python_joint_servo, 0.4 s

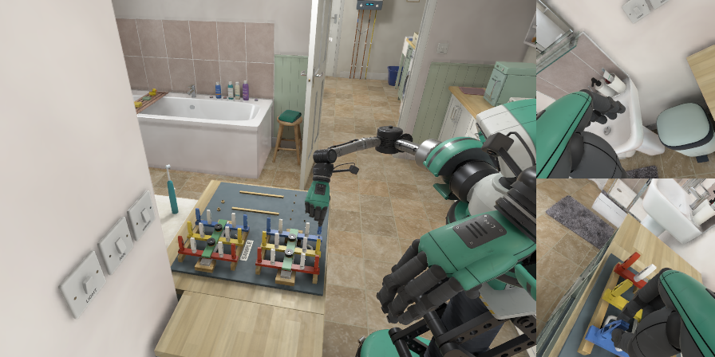R joints 63 75 -56 111 108 -64 -43, 449 -236 119, 1 3 -100, 33 94 3, 0, tips 15 35 124, 16 56 126, 7 45 63, -10 42 56, -22 42 51. L joints 119 58 -55 85 -100 111 -157, 472 347 483, 0 0 -100, -100 0 0, 96, tips 15 12 123, 21 -106 124, 4 -106 125, -13 -107 122, -28 -104 102. Torso joints 250. Base. Camera 707 603 831, -8 -84 -53, -100 9 1
right.servo_j([1.105, 1.315, -0.971, 1.935, 1.888, -1.124, -0.746])
right.gripper.move(0.000)
right.move_thumb(0.015, 0.035, 0.124)
right.move_index(0.016, 0.056, 0.126)
right.move_middle(0.007, 0.045, 0.063)
right.move_ring(-0.010, 0.042, 0.056)
right.move_little(-0.022, 0.042, 0.051)
left.servo_j([2.069, 1.011, -0.956, 1.491, -1.751, 1.941, -2.737])
left.gripper.move(0.096)
left.move_thumb(0.015, 0.012, 0.123)
left.move_index(0.021, -0.106, 0.124)
left.move_middle(0.004, -0.106, 0.125)
left.move_ring(-0.013, -0.107, 0.122)
left.move_little(-0.028, -0.104, 0.102)
torso.move(0.250)
base.move(0.000, 0.000, 0.000)

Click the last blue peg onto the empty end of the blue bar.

right.servo_j([1.098, 1.308, -0.974, 1.932, 1.888, -1.117, -0.748])
right.move_thumb(0.016, 0.047, 0.120)
right.move_index(0.018, 0.044, 0.121)
right.move_ring(-0.010, 0.042, 0.057)
right.move_little(-0.022, 0.042, 0.050)
